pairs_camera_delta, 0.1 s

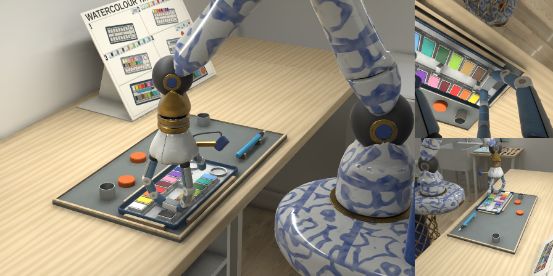R -62 116 1343, 0 90 43, -46 38 -81, 93, tips 0 -112 126, 22 13 147, -22 13 146. Base. Camera 716, 0 -91 -42

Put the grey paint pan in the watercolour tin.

position x=+0 y=+5 z=+2 rotation rx=+0.0 ry=-0.5 rz=-0.2 grip=-15 thumb thumb_x=+0 thumb_y=+0 thumb_z=+0 index index_x=-8 index_y=-1 index_z=-2 middle middle_x=+7 middle_y=-1 middle_z=-2 | base forward=+0 left=+0 turn_left=+0.0
